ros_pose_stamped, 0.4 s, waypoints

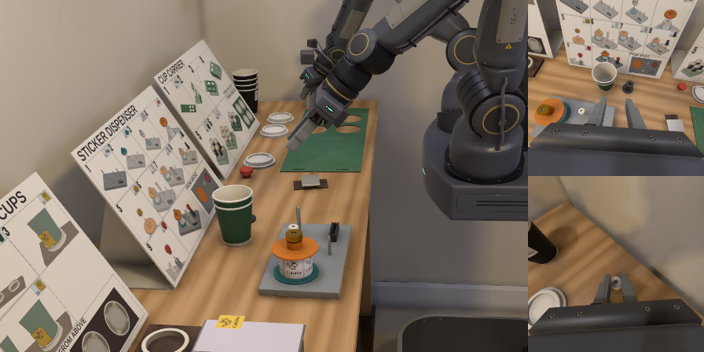R 521 -554 843, 49 -41 -77, -64 -77 0, 18. L 434 291 997, 67 6 -74, 9 -100 0, 34. Base. Camera 237 1505 1444, 19 -90 -39, -98 -18 -7
right_pose: {position: {x: 0.5212, y: -0.5544, z: 0.8427}, orientation: {x: 0.883, y: -0.321, z: 0.322, w: 0.117}}
right_gripper: {position: 0.0177}
left_pose: {position: {x: 0.4341, y: 0.2912, z: 0.9973}, orientation: {x: -0.932, y: -0.041, z: -0.359, w: 0.015}}
left_gripper: {position: 0.0337}
base: {forward: 0.0000, left: 0.0000, turn_left: 0.000}

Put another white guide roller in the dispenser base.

right_pose: {position: {x: 0.5177, y: -0.5051, z: 0.8769}, orientation: {x: 0.902, y: -0.264, z: 0.329, w: 0.096}}
right_gripper: {position: 0.0000}
left_pose: {position: {x: 0.4340, y: 0.2918, z: 0.9972}, orientation: {x: -0.932, y: -0.041, z: -0.359, w: 0.015}}
base: {forward: 0.0000, left: -0.0004, turn_left: 0.000}
